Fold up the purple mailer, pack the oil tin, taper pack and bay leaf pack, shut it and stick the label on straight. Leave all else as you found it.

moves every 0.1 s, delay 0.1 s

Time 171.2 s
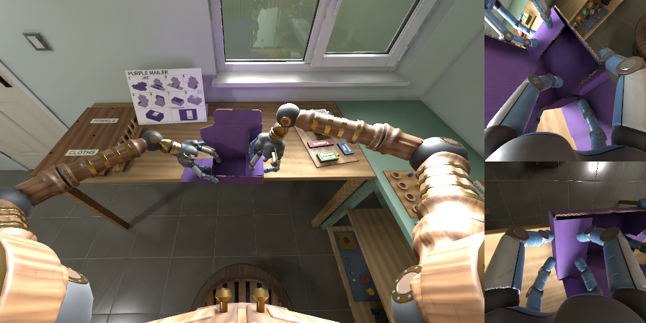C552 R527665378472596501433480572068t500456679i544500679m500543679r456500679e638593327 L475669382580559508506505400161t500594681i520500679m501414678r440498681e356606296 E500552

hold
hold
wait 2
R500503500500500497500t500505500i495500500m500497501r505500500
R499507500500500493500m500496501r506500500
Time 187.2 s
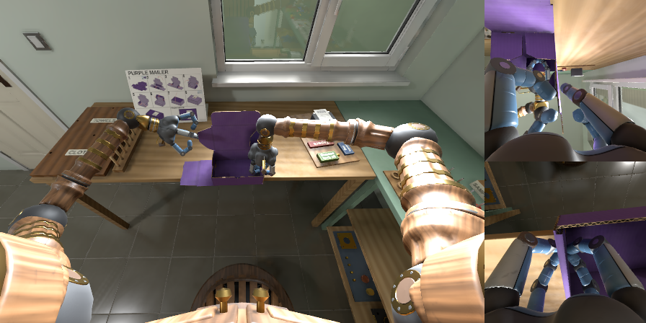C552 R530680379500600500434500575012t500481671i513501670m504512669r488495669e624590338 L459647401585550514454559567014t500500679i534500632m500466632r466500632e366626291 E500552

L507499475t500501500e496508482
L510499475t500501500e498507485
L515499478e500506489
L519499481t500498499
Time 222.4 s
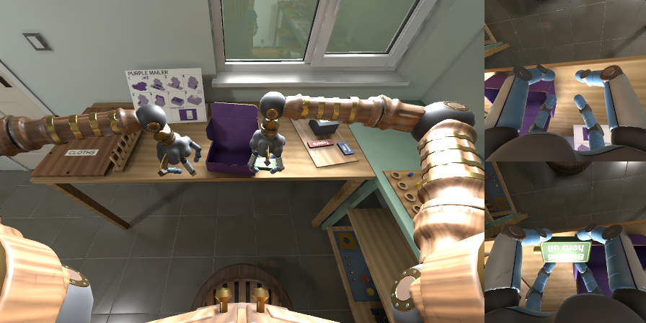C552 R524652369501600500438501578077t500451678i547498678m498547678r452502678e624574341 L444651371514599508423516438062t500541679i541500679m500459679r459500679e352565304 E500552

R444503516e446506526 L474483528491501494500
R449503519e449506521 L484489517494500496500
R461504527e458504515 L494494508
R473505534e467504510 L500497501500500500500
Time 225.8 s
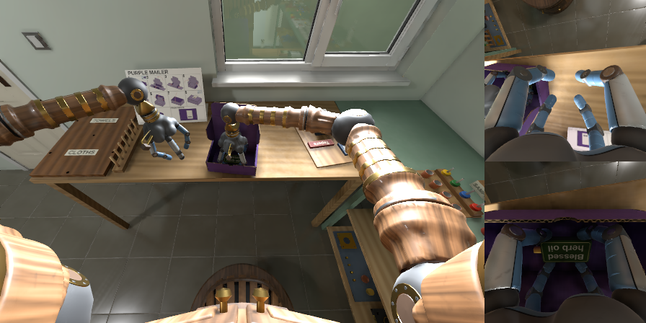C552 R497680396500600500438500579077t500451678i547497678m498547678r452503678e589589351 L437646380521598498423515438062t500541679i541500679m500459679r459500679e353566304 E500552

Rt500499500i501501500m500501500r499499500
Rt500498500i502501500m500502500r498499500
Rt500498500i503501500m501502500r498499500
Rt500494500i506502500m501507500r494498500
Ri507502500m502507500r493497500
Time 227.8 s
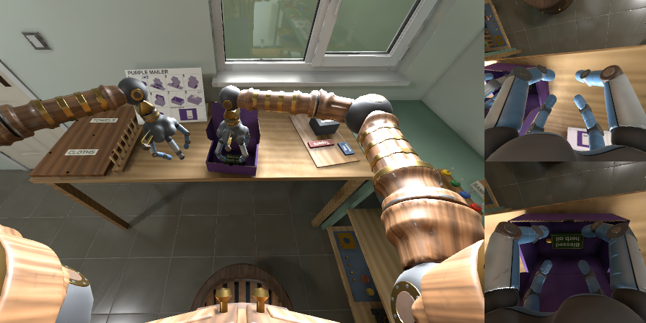C552 R499657385500600501438500579094t500443678i557500679m500556679r443500679e599576351 L437646380521598498423515438062t500541679i541500679m500459679r459500679e353565303 E500552

R525487464
R540490472
R554491478e550497479
R563492480e558493472
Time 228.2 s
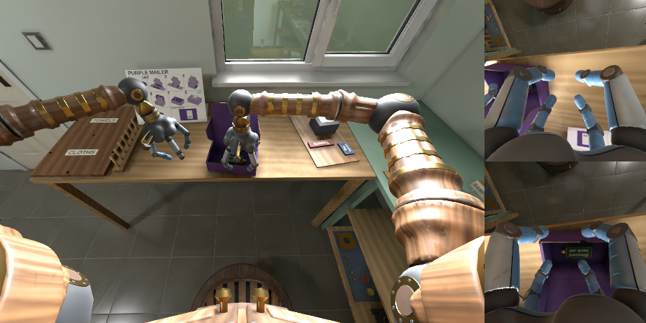C552 R509652372500600501438499579094t500443678i557500679m500556679r443500679e611575347 L437646380521598498423515438062t500541679i541500679m500459679r459500679e353566304 E500552

R567492482e560493466
R566494490499499500500e553496464
R562497502499498500500e545498465
R557501518499497499500e533497472
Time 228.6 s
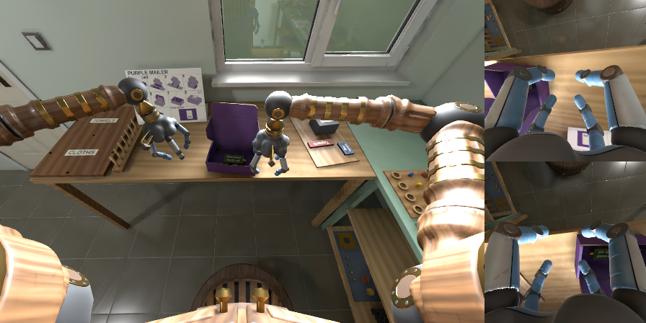C552 R540649365499600501437499578094t500443678i557500679m500556679r443500679e641572328 L436646380521598498423515438062t500541679i541500679m500459679r459500679e352566304 E500552

R554504531499496499500e522499479
R552504538499495499500e516499484
R551505540500495499500e512498488
R551505541501495499500e508501491
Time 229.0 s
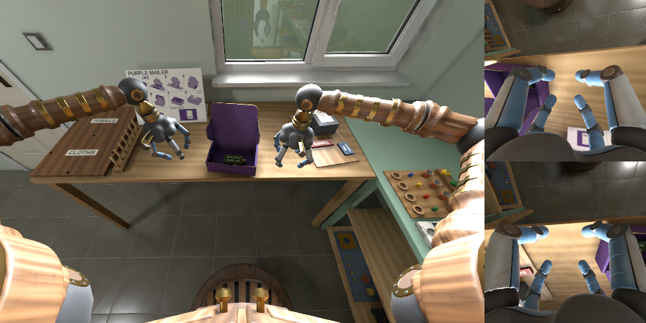C552 R564650380499600499432500573094t500443678i557500679m500556679r443500679e650571320 L436646380521598498423515438062t500541679i541500679m500459679r459500679e352566304 E500552

R551504541501495499500e505503494
R551504540501495499500e501501499
R550506540501494500500e499503501
R550504541501495500500e496502504
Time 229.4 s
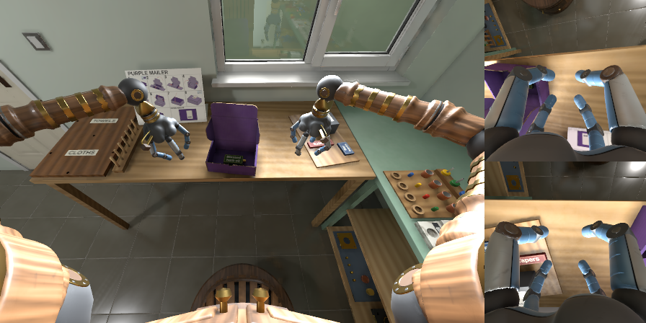C552 R586652398500600499426500567094t500443678i557500679m500556679r443500679e652571318 L436646380521598498423515438062t500541679i541500679m500459679r459500679e352565304 E500552

R550505541501495499500e491502510
R547505539502495499500e490503511
R543504535502496499500e488504513
R533502526501497499500e488502512
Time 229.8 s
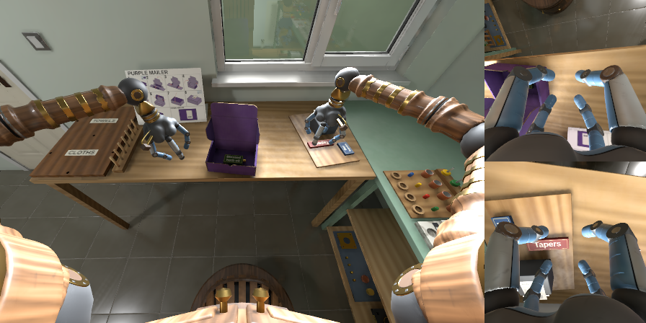C552 R608655416499600499421500561094t500443678i557500679m500556679r443500679e649572321 L436646380521598498423515438062t500541679i541500679m500459679r459500679e352565304 E500552

R520501517501498499500e489502511
R510500508502499498500
hold
hold
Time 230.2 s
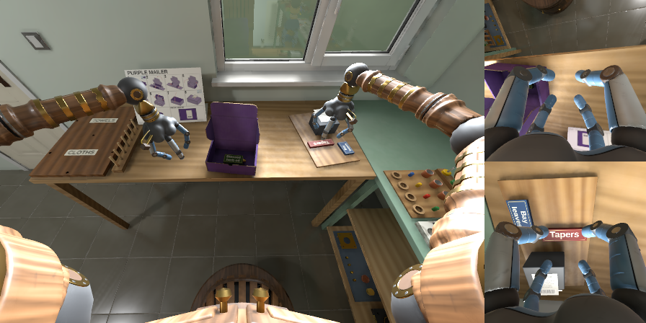C552 R616655422500600499419500559094t500443678i557500679m500556679r443500679e647572323 L436646380521598498423515438062t500541679i541500679m500459679r459500679e352565303 E500552

hold
hold
hold
R498499499
hold
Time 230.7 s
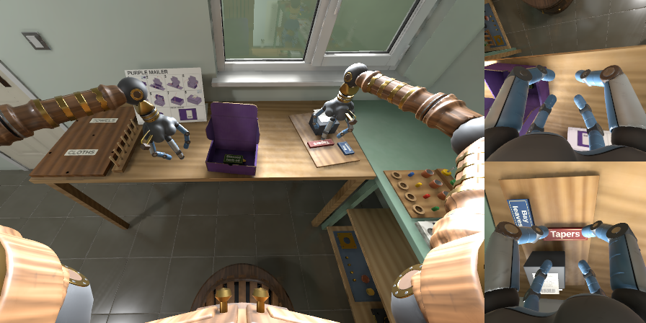C552 R616655422500600500419500559094t500443678i557500679m500556679r443500679e647572323 L436646380521598498423515438062t500541679i541500679m500459679r459500679e352565304 E500552

hold
hold
R499508500503499501500r501500500
R499518501506498501500t500507499i489500498m500489498r512500498
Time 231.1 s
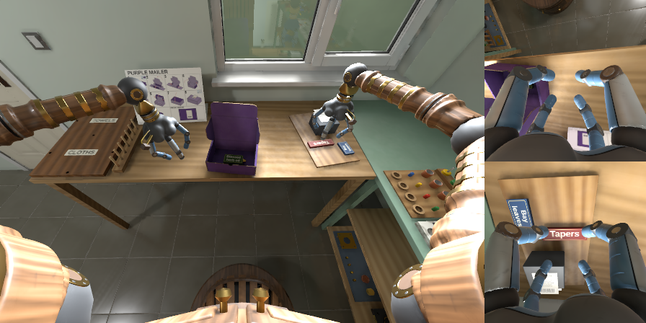C552 R616656423500600501419500559094t500443678i557500679m500556679r443500679e648574322 L436646380521598498423515438062t500541679i541500679m500459679r459500679e352565304 E500552

R501524500505498501500t500501500i498500500m500498500r502500500 L500499499
R501526499503499501500t500505500i493500499m500493499r508500499
R500527499t500500501i503500501m500503501r497500501e495515502
R500526499t500500501e493512505
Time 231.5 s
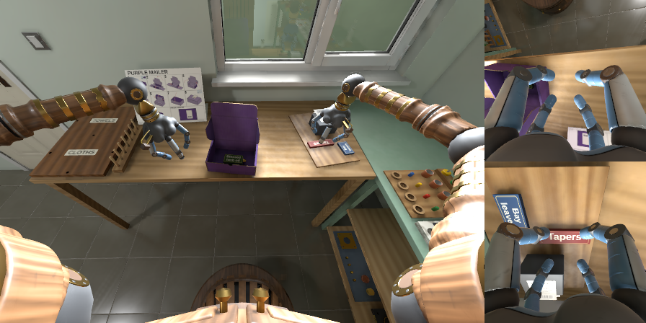C552 R615666423498600506418495557085t500447678i551500678m500551678r449500678e649580320 L436646380521598498423515438062t500541679i541500679m500459679r459500679e352565304 E500552

R500523499
R500519498
R500510499
hold
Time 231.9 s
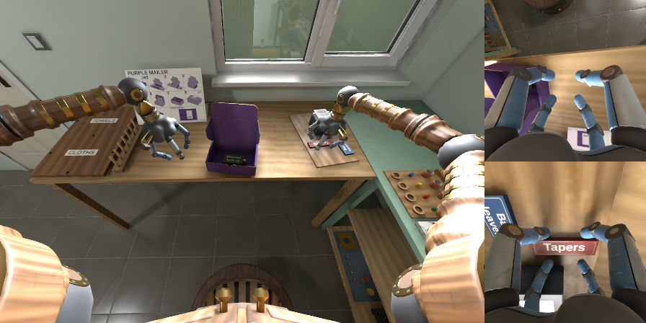C552 R616677423498600506418495557087t500447679i553500679m500553679r447500679e647585320 L436646380521598498423515438062t500541679i541500679m500459679r459500679e352566303 E500552

hold
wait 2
Rt500503500i497500500m500498500r503500500
Rt500505500i495500500m500496500r505500500
Rt500505500m500496500r505500500
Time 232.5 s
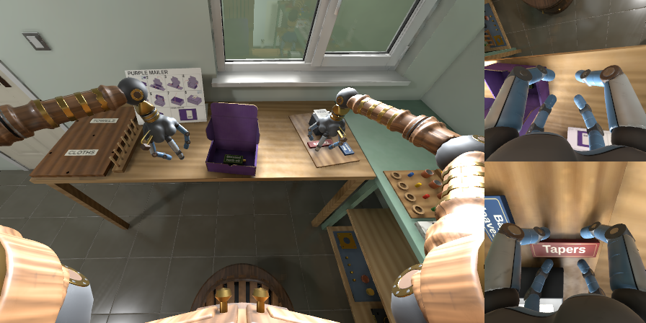C552 R616677423499600506418495557085t500448679i552500679m500552679r448500679e647585321 L436646380521598498423515438062t500541679i541500679m500459679r459500679e352566304 E500552

Rt500505500i495500500m500496500r505500500
Rt500505500i495500500m500496500r505500500
Rt500505500i495500500m500496500r505500500
Rt500505500i495500500m500496500r505500500
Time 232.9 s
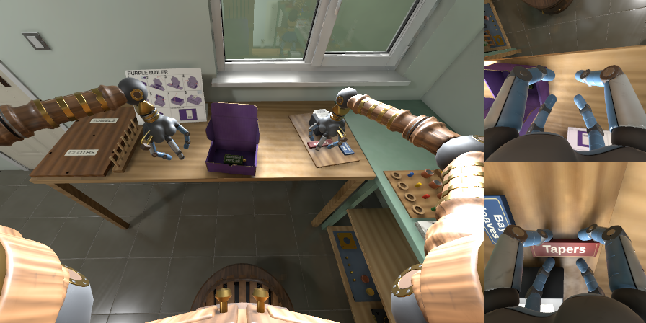C552 R616678423499600507418495557073t500455679i546500679m500547679r455500679e647585320 L436646380521598498423515438062t500541679i541500679m500459679r459500679e352566304 E500552

Rt500505500i495500500m500496500r505500500
Rt500505500i495500500m500496500r505500500
Rt500505500i495500500m500496500r506500500
Rt500500499i495500500m500496500r500500499
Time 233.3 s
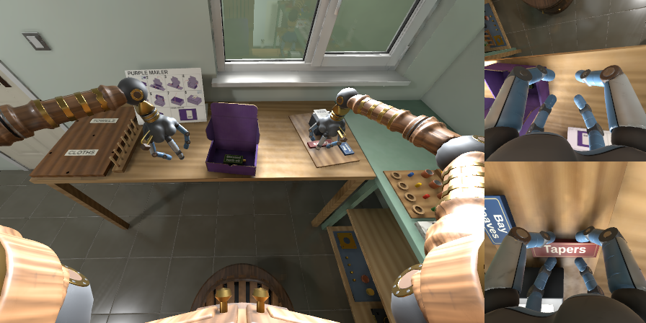C552 R616678423499600507418495557063t500460679i540500679m500543679r459500679e647585320 L436646380521598498423515438062t500541679i541500679m500459679r459500679e352566304 E500552

Rt500499499i495500500m500496500
Rt500504499i498501499m500498499r505499498
Rt500508498i494501497m501494498r512499497
Rt500511496i488501494m501488495r516499495
Ri487501495m501487495r515499495
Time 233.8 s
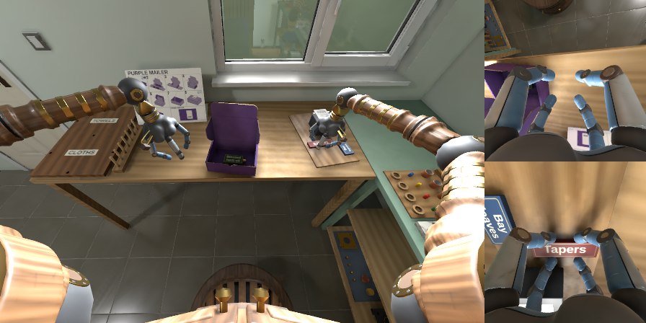C552 R616678423498600507418495557058t500463679i537499678m499540678r461502679e647586320 L436646380521598498423515438062t500541679i541500679m500459679r459500679e352566304 E500552

Rr514497495
Rm503491497
Rt500508497i491503496r513495495
Rm504493498r513494495
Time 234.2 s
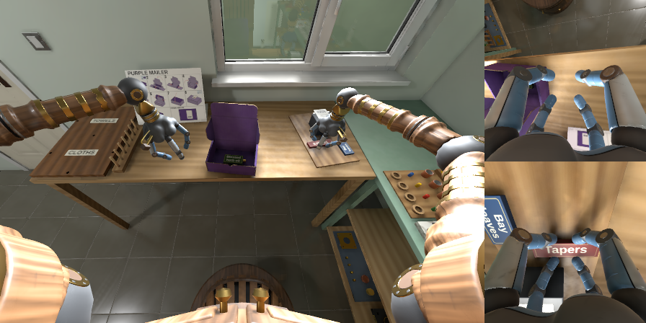C552 R616677423498600507418495557053t500464678i534498677m498536677r463503678e647585320 L436646380521598498423515438062t500541679i541500679m500459679r459500679e352566304 E500552

hold
Ri491504497r513493495
hold
hold
Ri491505497m505494498r512492495
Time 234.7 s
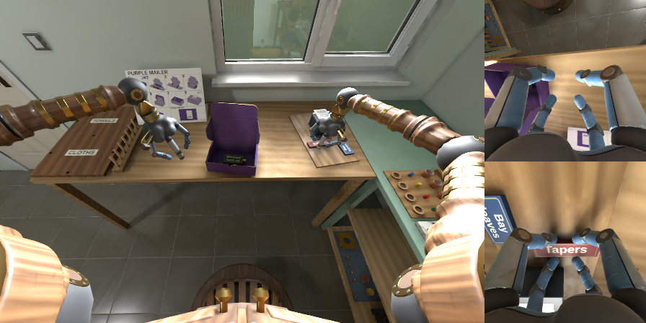C552 R616677424498600507418495557052t500464678i534498677m498536677r464503678e647585320 L436646380521598498423515438062t500541679i541500679m500459679r459500679e352566304 E500552

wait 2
R499491497
R498481494i491505496m506494498r512491495
R496475487i491501496m502492497r511497496
R493472479e511484492
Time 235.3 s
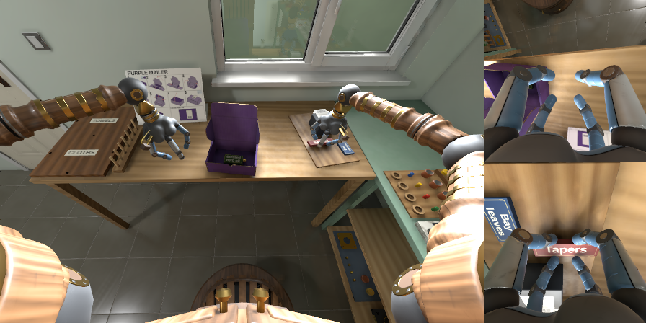C552 R615671421499600507418495557052t500465677i534499677m498536677r465503678e650582318 L436646380521598498423515438062t500541679i541500679m500459679r459500679e352566303 E500552

R489465475
R484460476
R479462482499501500500
R474467485499502500500e498482505
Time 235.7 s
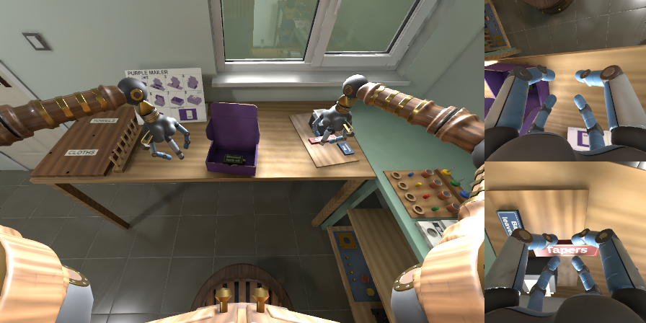C552 R608655411499600508418495557050t500466677i533498676m497536677r466504678e656574313 L436646380521598498423515438062t500541679i541500679m500459679r459500679e352566304 E500552

R464478479498503500500e497486505
R453488469498505501500e497494504
R445496461498506501500e495499506
R442500458497507500500e491503511
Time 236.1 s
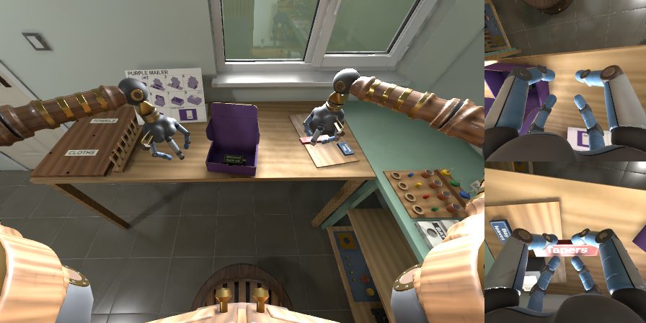C552 R589650399500600506423496563050t500466677i532498676m497535677r466504678e655570314 L436647380521598498423515438062t500541679i541500679m500459679r459500679e352566304 E500552

R441502457497508500500e487504516
R441502457497507501500e485506517
R441501457497507501500e483506519
R440501458498507501500e478506523
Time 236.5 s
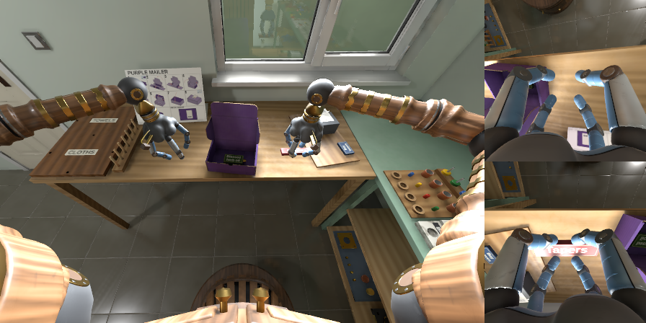C552 R563650380500600503431498572049t500466677i532498676m497535677r466504678e650570320 L436646380521598498423515438062t500541679i541500679m500459679r459500679e352566304 E500552

R440503460497507501500e471507528
R440502467497506500500
R439503481498504500500
R439503496499502501500e450510535
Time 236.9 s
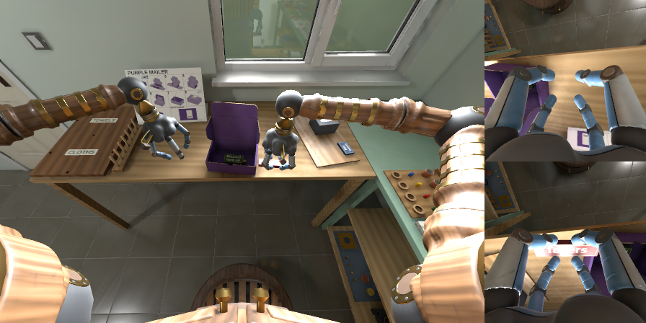C552 R540650367501600501437500578049t500466677i532498676m497535677r466504678e640572330 L436646380521598498423515438062t500541679i541500679m500459679r459500679e352565304 E500552

R440504507499501501500e447508533
R442504513e447506529
R445504517e447505525
R450504520e451504520
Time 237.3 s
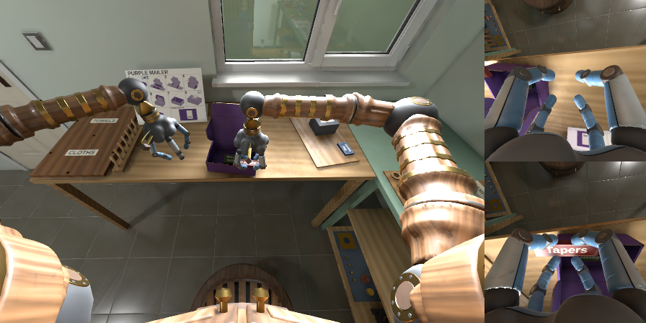C552 R510653372501600499438501579049t500466677i532498676m497535677r466504678e611575347 L436647380521598498423515438062t500541679i541500679m500459679r459500679e353566304 E500552

R461505528
R473505534
R484505531
R492503523
